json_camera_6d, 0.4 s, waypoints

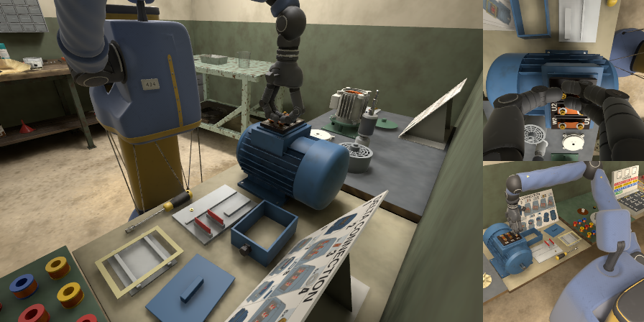R 121 -125 746, -2 86 51, -70 -38 61, 0, tips 0 -13 159, 15 6 158, -15 12 160. Camera 534, 2 -86 -51
{"arm": {"position": [0.121, -0.125, 0.746], "rotation": [-0.713, 0.344, -0.611, -0.700, -0.377, 0.606], "gripper": 0.000, "thumb": [0.000, -0.013, 0.159], "index": [0.015, 0.006, 0.158], "middle": [-0.015, 0.012, 0.160]}}

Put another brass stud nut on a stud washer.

{"arm": {"position": [0.118, -0.127, 0.752], "rotation": [-1.000, -0.022, -0.014, -0.001, -0.508, 0.861], "gripper": 0.000, "thumb": [0.000, -0.008, 0.157], "index": [0.015, 0.006, 0.158], "middle": [-0.015, 0.004, 0.156]}}
